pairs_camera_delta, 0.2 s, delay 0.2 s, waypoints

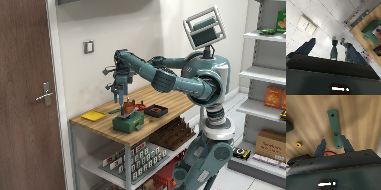R -173 55 2211, 1 93 36, -72 -24 65, 50. L -96 11 1522, 0 94 35, 11 -35 93, 110. Base. Camera 904, 0 -93 -35

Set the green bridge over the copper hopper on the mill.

R: position x=-6 y=+28 z=+20 rotation rx=+0.2 ry=+0.9 rz=+0.9 | L: position x=+0 y=+1 z=+0 | base forward=+0 left=+0 turn_left=+0.0
